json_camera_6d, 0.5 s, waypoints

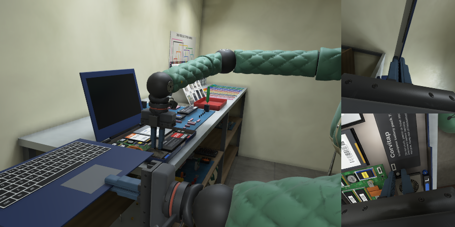R -47 109 896, -6 97 23, 93 14 -35, 15. L -113 135 501, -93 -13 35, 5 -97 -23, 3. Base. Camera 343, 6 -97 -23
{"right": {"position": [-0.047, 0.109, 0.896], "rotation": [0.376, -0.196, 0.906, 0.925, 0.138, -0.354], "gripper": 0.015}, "left": {"position": [-0.113, 0.135, 0.501], "rotation": [-0.374, 0.197, -0.906, 0.053, -0.971, -0.233], "gripper": 0.003}, "base": [0.000, 0.000, 0.000]}

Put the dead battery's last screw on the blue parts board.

{"right": {"position": [-0.047, 0.107, 0.896], "rotation": [0.372, -0.196, 0.907, 0.927, 0.137, -0.350], "gripper": 0.000}, "left": {"position": [-0.113, 0.135, 0.501], "rotation": [-0.373, 0.198, -0.906, 0.062, -0.970, -0.237], "gripper": 0.000}, "base": [0.000, 0.000, 0.000]}
